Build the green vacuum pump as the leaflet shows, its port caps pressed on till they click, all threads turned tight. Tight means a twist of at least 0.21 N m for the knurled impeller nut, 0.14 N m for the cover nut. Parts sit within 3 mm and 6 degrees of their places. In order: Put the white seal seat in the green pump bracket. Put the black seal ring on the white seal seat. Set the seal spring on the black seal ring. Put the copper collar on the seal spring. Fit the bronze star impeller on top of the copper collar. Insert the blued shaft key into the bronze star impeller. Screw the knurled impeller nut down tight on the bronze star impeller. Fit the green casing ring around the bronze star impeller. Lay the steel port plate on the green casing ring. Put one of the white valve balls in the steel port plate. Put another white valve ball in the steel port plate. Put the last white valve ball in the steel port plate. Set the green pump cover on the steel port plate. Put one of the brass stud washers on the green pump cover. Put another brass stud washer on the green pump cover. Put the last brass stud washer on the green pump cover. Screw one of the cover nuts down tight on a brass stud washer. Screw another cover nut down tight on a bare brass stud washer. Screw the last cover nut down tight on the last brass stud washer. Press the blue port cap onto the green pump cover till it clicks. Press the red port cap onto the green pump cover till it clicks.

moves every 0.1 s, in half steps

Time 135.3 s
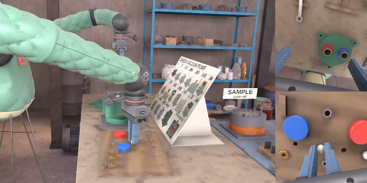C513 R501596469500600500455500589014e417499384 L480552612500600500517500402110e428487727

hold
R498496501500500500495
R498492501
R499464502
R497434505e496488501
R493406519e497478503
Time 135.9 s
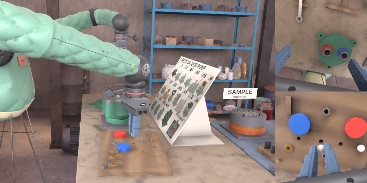C513 R501588470500600500455500589014e415498383 L480553612500600500517500402110e428487727

R490398536500502500500e510464514
R486398560e526446526
R484412575500502500500e540438538
R481422587500502500500e546434543
R479426593500502500500e550432550
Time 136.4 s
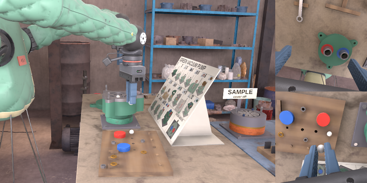C513 R498565487500600499456501590014e419486389 L481552612500600500517500402110e428488727

R478440598500502500500e556432557
R478454604500502500500e563432565
R476470613502504499500e569434574
R476486611e570442578
R476498605e570452578
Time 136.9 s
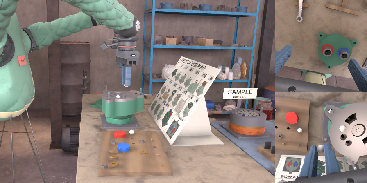C513 R492557514500600499458501591014e433469405 L480552612500600500517500402110e428487727

R480512589500502500500e566468570
R484534561
R490550532
R495556512
R499550502
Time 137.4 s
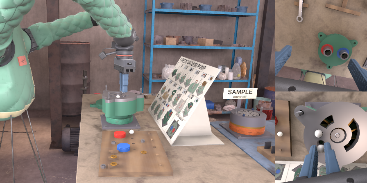C513 R490568525500600499459501591014e444465416 L480552612500600500517500402110e428487727

R498532499
hold
hold
hold
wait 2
R499498498
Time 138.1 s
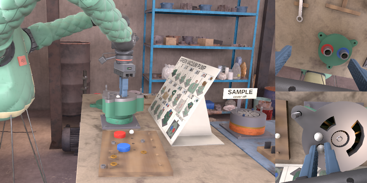C513 R490570525500600500459501591014e446466417 L480552612500600500517500402110e428487727

hold
hold
R498498501
hold
R498498501500500500510
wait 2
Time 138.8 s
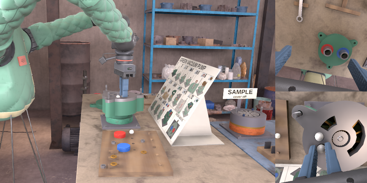C513 R490571525500600500459501591024e446466417 L480552612500600500517500402110e428487727

hold
R498492501
R498468499
R498442494e487494491
R503434480
